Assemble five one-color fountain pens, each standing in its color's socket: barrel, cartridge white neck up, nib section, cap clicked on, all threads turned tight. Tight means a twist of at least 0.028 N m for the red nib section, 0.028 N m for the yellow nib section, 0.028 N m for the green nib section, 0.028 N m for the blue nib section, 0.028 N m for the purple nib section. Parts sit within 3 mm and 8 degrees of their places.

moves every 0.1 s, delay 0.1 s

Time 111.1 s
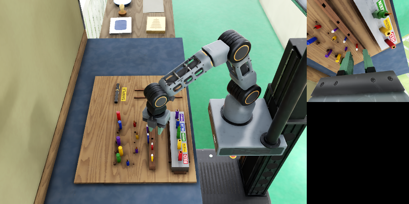C547 R493736426500600500593500462027e566663465

R448516481500484501500
R448518481500484501500
R450520481500484501500
R453523482499486500500
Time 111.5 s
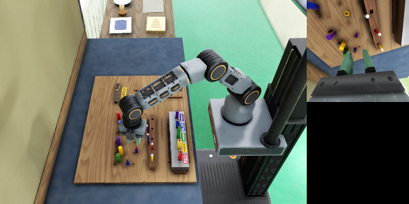C547 R471744418500600501599500486027e546680456

R459526484499489500500
R473524490500493501500
R487520495
R496510498
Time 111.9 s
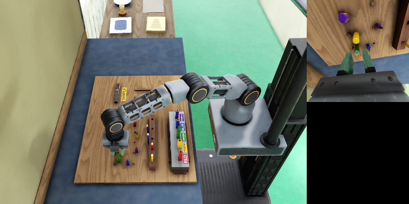C547 R459754414500600501600500496027e535699451

R499504500
hold
hold
hold
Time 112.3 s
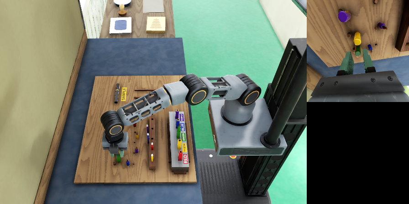C547 R459755414500600500600500496027e535699451

R500506500
R500512500499499500500
R500515500
R500515501
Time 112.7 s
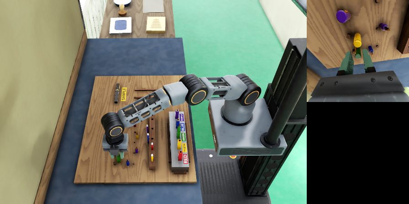C547 R459759414500600500600500497027e535700451

R500513500
R500510500
R500505500
hold
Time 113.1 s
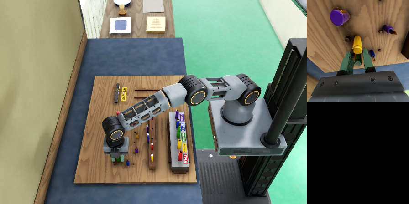C547 R459763414500600500600500497027e535701451

hold
R500500500500500500473
hold
hold
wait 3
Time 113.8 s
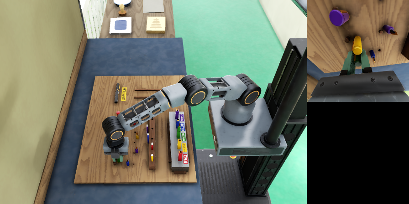C547 R459763414500600500600500497017e535701451

hold
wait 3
R501488501
R503475501500499500500
R511463504500494500500
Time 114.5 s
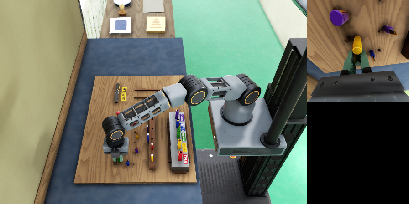C547 R459760414500600500600500497016e536698451

R521459508500488499500
R530460512500483500500
R536465514501480500500
R541471515501479499500
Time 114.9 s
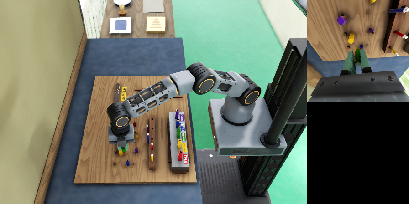C547 R469743418499600499598501517016e547679456

R544475516500479499500
R545478517500479499500
R546479518500479499500
R546482518500479499500
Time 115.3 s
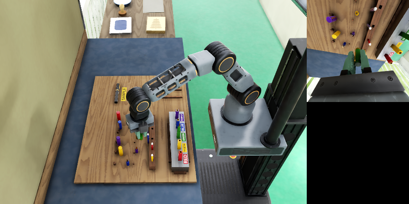C547 R488732425500600500588500547016e565664464

R547484518501479499500
R548486518501479500500
R547489517500480500500
R543493516500484499500
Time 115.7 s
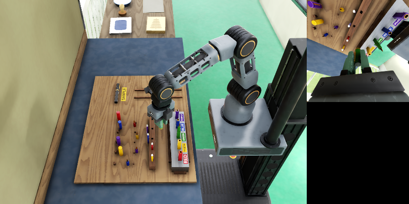C547 R508725432500600500569500572016e584655474

R537497514501490499500
R525502509501495499500
R513506505500498499500
R504505502
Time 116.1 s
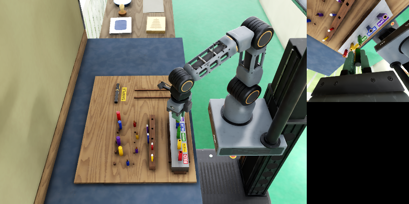C547 R522725437500600500559500581016e593653479

R501502500
hold
R500500500
hold
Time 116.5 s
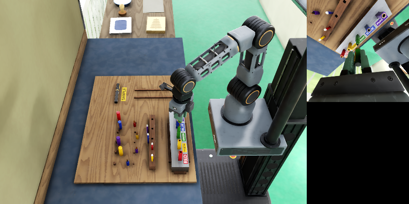C547 R523726438501600500558499581016e594653479

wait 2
R499504500499500499500
R498509501498500498500
R497513502496500495500
R497515502495500492500
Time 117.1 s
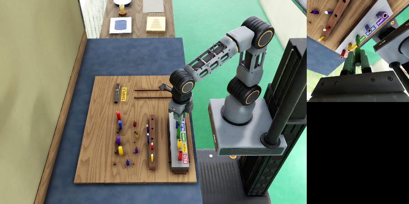C547 R522728438503600498558500581016e592654478

R498515502495500493500
R499513501497500496500
R500511501499500498500
R500510500500500500500
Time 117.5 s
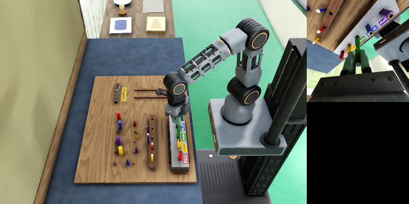C547 R522734438512599492558500581016e587654477

R501509498504500507500
R503509497508500512500
R504510498507500509500
R501511500
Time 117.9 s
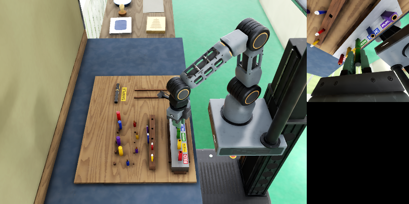C547 R523739438501600499558500581016e589654477

R500512500
R500513500
R500514500
R500513501
